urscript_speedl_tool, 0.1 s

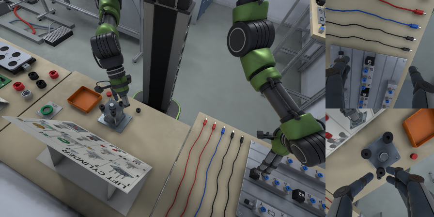R -110 585 426, -3 100 5, -55 -6 83, 27, tips 0 -23 145, 12 22 147, -12 21 146. L 435 586 224, 0 100 0, 36 0 93, 126, tips 0 75 145, 12 -74 147, -12 -74 147. Base. Camera 726, 9 82 56, 99 -10 0

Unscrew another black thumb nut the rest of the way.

speedl(in_tool([0.000, 0.003, 0.008, 0.00, 0.00, 0.00]), a=5) # right
rq_move(201) # right
set_thumb([0.000, 0.000, 0.000]) # right
set_index([0.000, 0.000, 0.000]) # right
set_middle([0.000, 0.000, 0.000]) # right
speedl(in_tool([0.000, 0.000, 0.000, 0.00, 0.00, 0.00]), a=5) # left
rq_move(0) # left
set_thumb([0.000, 0.000, 0.000]) # left
set_index([0.000, 0.000, 0.000]) # left
set_middle([0.000, 0.000, 0.000]) # left
set_base([0.000, 0.000, 0.00])
